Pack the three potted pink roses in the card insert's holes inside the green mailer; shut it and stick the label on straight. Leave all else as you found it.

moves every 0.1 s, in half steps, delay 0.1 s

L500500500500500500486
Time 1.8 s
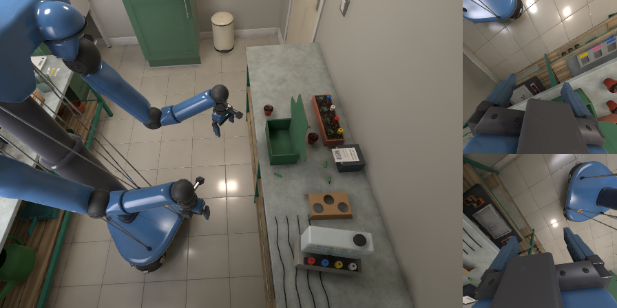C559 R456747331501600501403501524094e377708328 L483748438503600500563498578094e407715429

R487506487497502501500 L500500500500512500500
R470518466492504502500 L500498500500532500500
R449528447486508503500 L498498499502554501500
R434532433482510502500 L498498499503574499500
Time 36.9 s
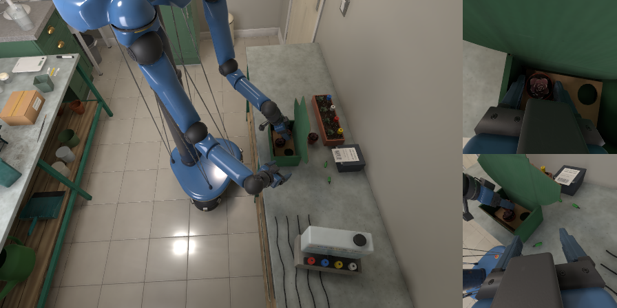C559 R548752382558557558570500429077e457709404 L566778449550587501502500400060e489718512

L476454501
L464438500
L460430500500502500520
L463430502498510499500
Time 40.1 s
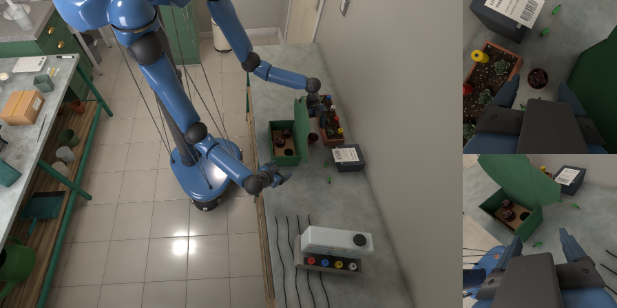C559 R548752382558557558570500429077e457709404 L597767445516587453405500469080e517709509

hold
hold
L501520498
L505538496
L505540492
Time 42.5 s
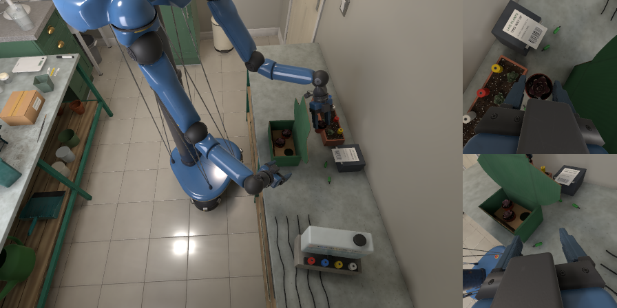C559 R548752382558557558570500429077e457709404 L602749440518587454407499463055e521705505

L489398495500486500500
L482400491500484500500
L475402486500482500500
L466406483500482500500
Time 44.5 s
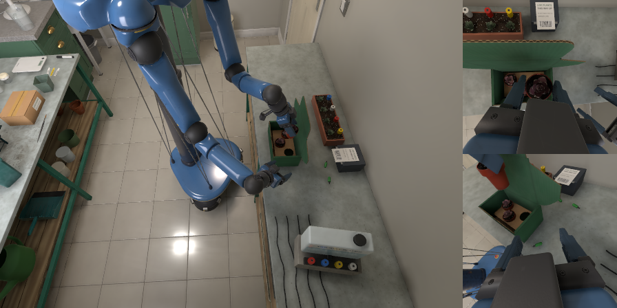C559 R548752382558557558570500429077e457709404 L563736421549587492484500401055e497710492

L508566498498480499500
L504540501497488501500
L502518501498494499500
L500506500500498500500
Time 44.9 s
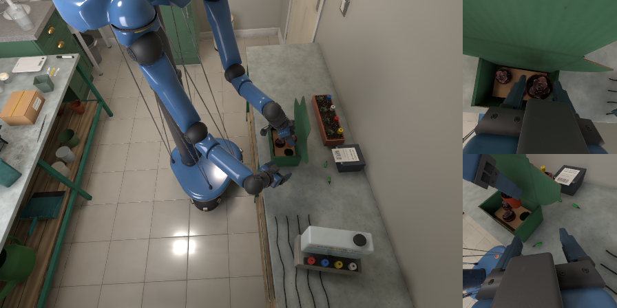C559 R548753382558557558570500429077e457709404 L564751421550587500500500400055e497710491

hold
hold
hold
hold
L507514504
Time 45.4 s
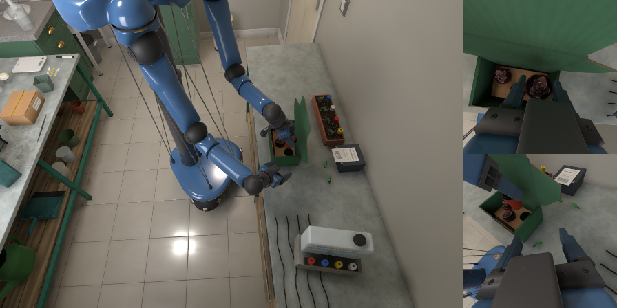C559 R548752382558557558570500429077e457709404 L564752421550587500501500400055e497710490

L513532506
L508550505
L502558501
L500562500
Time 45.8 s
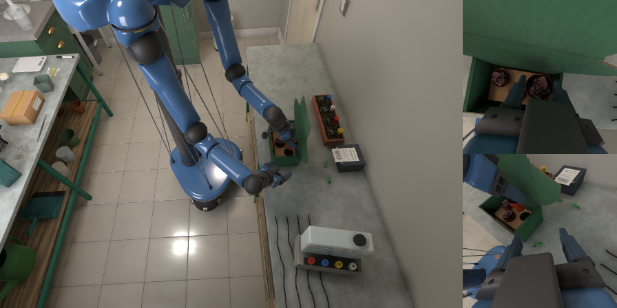C559 R548752382558557558570500429077e457709404 L566759421550587500501500400055e498710491

L498562499
L498556499
L498546499
L498532499
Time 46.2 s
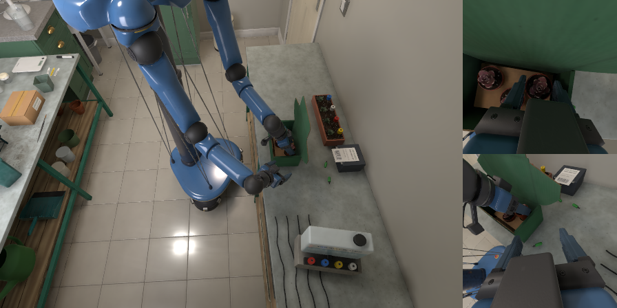C559 R548752382558557558570500429077e457709404 L566772421550587501501500400055e498709490

L498520499
L499510497
L500504500498500499505
L500500500
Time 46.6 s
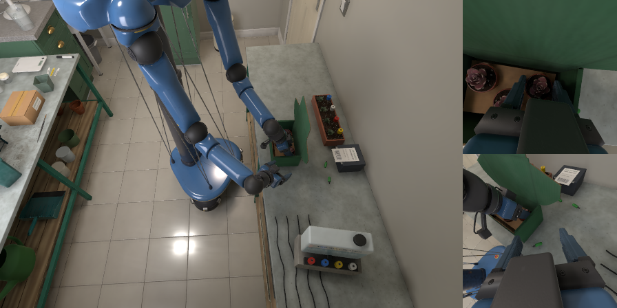C559 R548752382558557558570500429077e457709404 L566778421550587500501500400055e499708489

hold
hold
hold
hold
R467482488500484500462 L487478501
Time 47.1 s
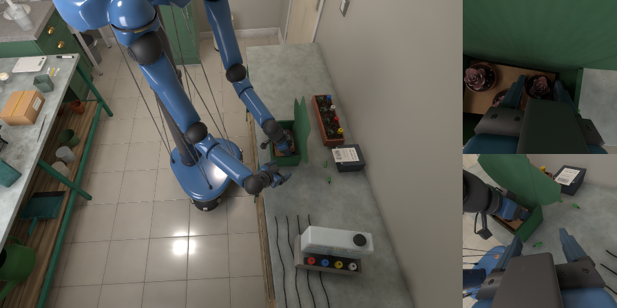C559 R548752382558557558570500429077e457709404 L566778421550587500501499400060e499708489

R439464477500470500500 L473456501
R438462474500470500500 L464438500
R448470480500474500500 L460430500500502500480
R465482487500484500500 L463434502496510499500
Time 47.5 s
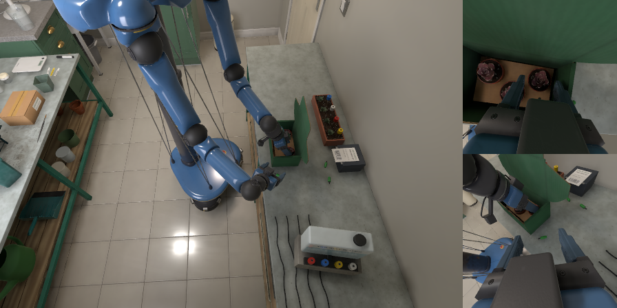C559 R539747378548557566581500441067e457707399 L561769421550586500501499400060e495711492

R484490495500492500500 L471444505489518498500
L478450512484524499500
R499498502 L480450520481530500500
L483450534481532500500
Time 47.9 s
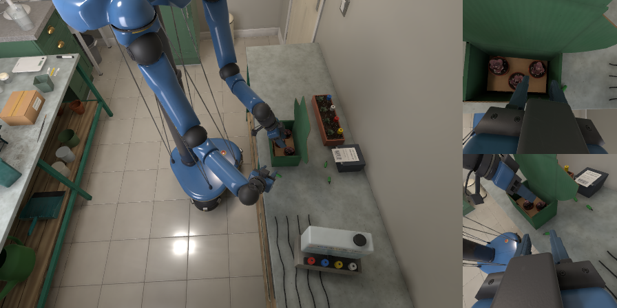C559 R534744377543557570585500448039e457706397 L554756422550586487488492401040e490715501

L487450546481532500500
L496450562484532499500
L505450577485532497500
L515452584486530496500
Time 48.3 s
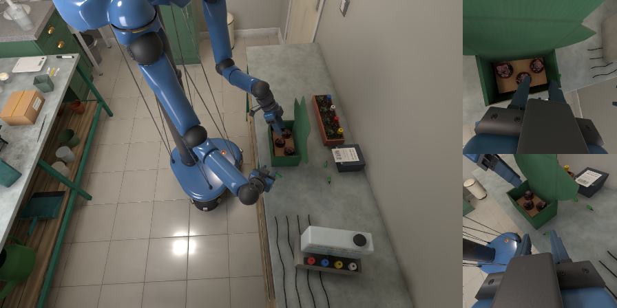C559 R534744377543557570585500448039e457706397 L551745432544582463464478409040e484720518

L521452585487530494500
L527454580490532493500
L529458572491534492500
L531466559491534492500
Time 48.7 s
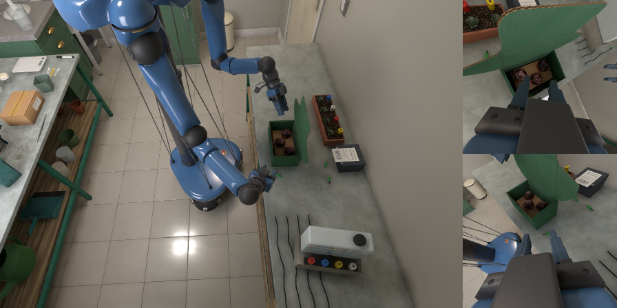C559 R534744377543557570585500448039e457706397 L556734451536576446443472423040e477721528

L531474544491534492500
L532480535491534492500
L532484528493534493500
L534490525493536493500
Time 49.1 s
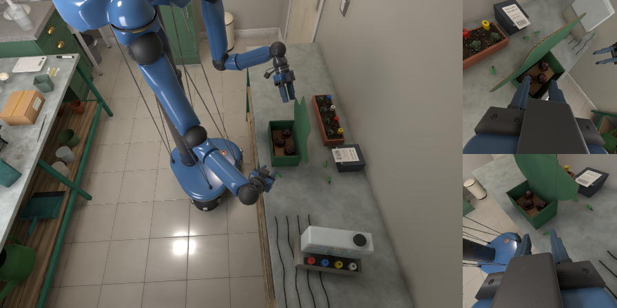C559 R534744377543557570585500448039e457706397 L562728462524569432423471443040e481721527

L535494523493536493500
L536496521494534491500
L539500521494534491500
L541504522492534490500
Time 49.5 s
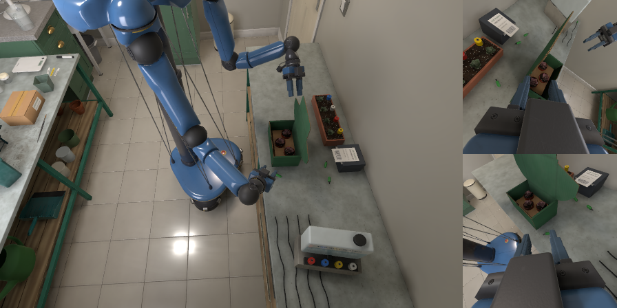C559 R534744377543557570585500448039e457706397 L570726467508564424409473468040e493719526

L543506521493534488500
L546512521495534490500
L546516521495534490500
L545520520496534488500
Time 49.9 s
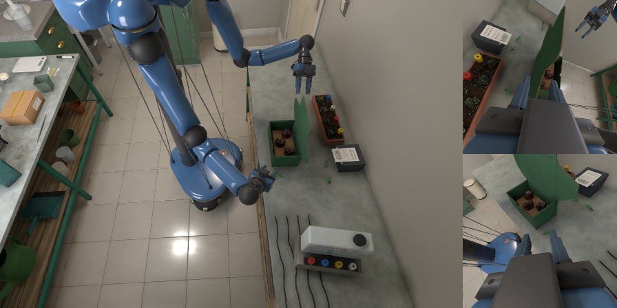C559 R534744377543557570585500448039e457706397 L580728472492560420402480495040e509715526

L541522517496534488500
L540524516496534488500
L535528516496534488500
L527528513496534488500
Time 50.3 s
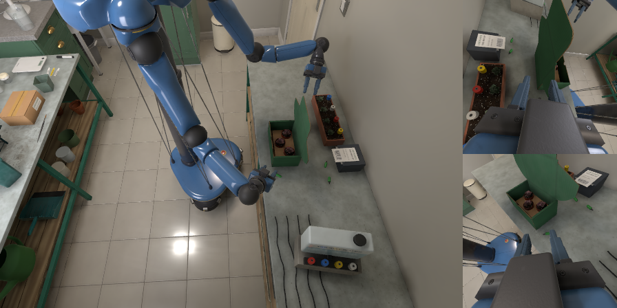C559 R534744377543557570585500448039e457706397 L590733476475558422403489522040e525707526

L520526513496532488500
L512520510497528491500
L506514509495524492500
L501508506498514496500
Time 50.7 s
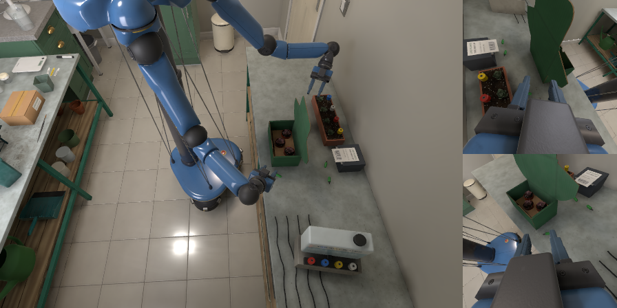C559 R534744377543557570585500448039e457706397 L595738478461557428411498546040e538697525

L501504503498506499500
hold
hold
L499500502
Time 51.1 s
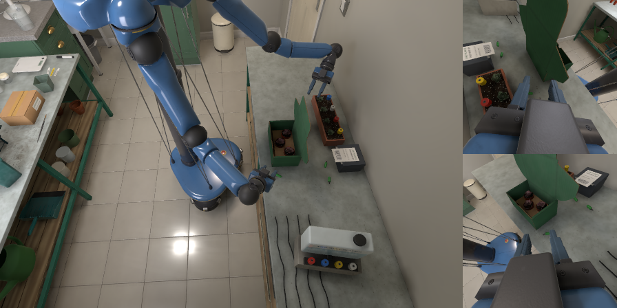C559 R534744377543557570585500448039e457706397 L595739479457557430415500552040e541693525

hold
B500499501
B501494507
B503484520
B505473534
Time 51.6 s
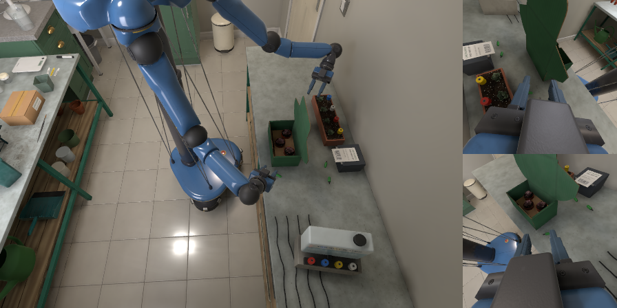C559 R534744377542557570586500449039e457706396 L595740480458557429414500551040e541694525

B508463547
B510456557
B511450564
B512446569
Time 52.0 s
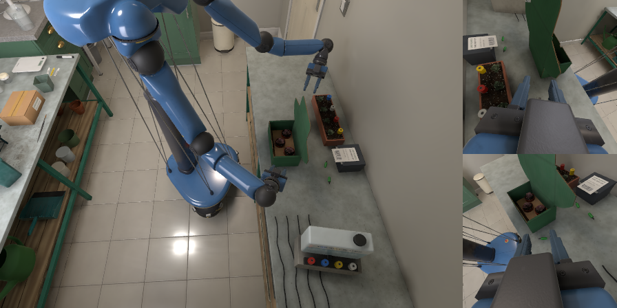C559 R545744377532557575592499461039e466706385 L591739487468557424408500539040e531694525

B513445572
B513447571
B512449567
B510454561
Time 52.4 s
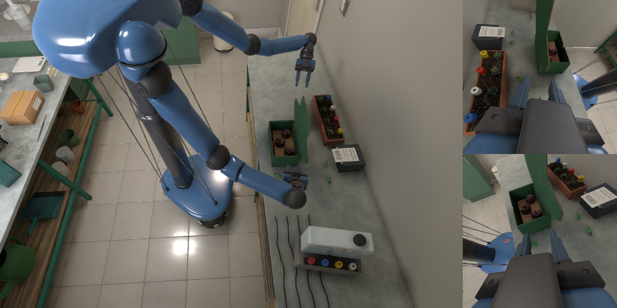C559 R561744379515557581598500482039e483706371 L582739497485557419402500518040e515694521

B508461551
B506470540
B504480527
B502491513
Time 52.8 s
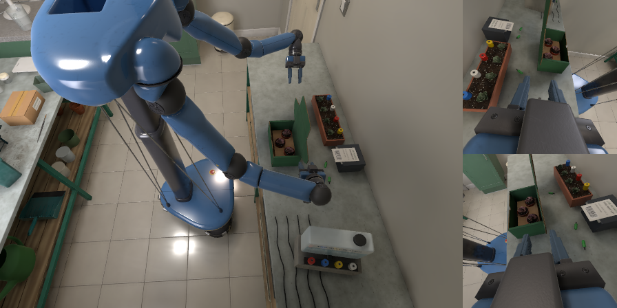C559 R573745383502557582600500498039e497706362 L575739503499557418400500502040e505694516

hold
hold
hold
hold
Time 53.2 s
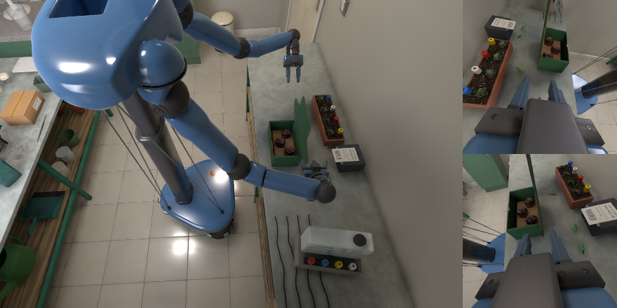C559 R575744385500557582600500500039e499706362 L574740505500557418400500499040e504694516

hold
hold
hold
hold
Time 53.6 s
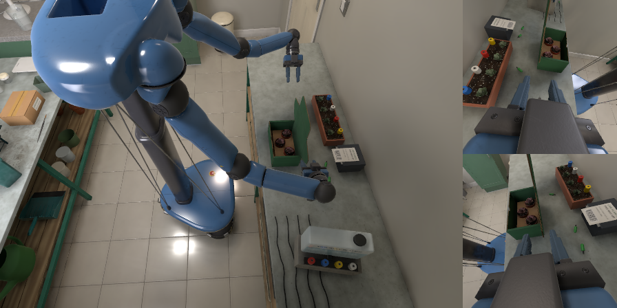C559 R575744385500557582600500500039e499706362 L574739504500557418400500499040e504694516

hold
R504516524500498500500 L503506481500498500500
R506532542500496500466 L508510455
R504532541 L507510435
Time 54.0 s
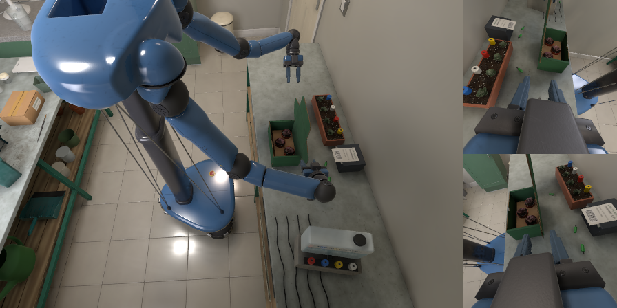C559 R575746387499557582600500501039e500706362 L574740503501557418400500499040e503694514

R502522530 L501510422
R500514519 L497520421
L497530428500498500500
R498500503 L496532440
